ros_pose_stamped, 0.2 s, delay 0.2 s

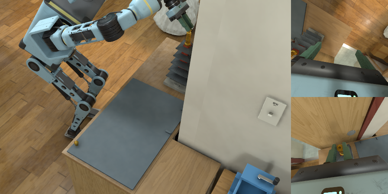R 691 -64 1128, 70 -22 -68, -30 -95 0, 19. L 566 162 1130, 0 0 -100, 0 100 0, 110. Base. Camera 854 -1401 2143, -17 64 -75, 96 29 2
right_pose: {position: {x: 0.6913, y: -0.0637, z: 1.1280}, orientation: {x: 0.907, y: -0.138, z: 0.393, w: 0.062}}
right_gripper: {position: 0.0194}
left_pose: {position: {x: 0.5665, y: 0.1621, z: 1.1301}, orientation: {x: -0.001, y: -1.000, z: 0.000, w: 0.000}}
left_gripper: {position: 0.1100}
base: {forward: 0.0000, left: 0.0000, turn_left: 0.000}

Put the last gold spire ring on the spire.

right_pose: {position: {x: 0.6921, y: -0.0640, z: 1.1154}, orientation: {x: 0.907, y: -0.138, z: 0.393, w: 0.062}}
right_gripper: {position: 0.0096}
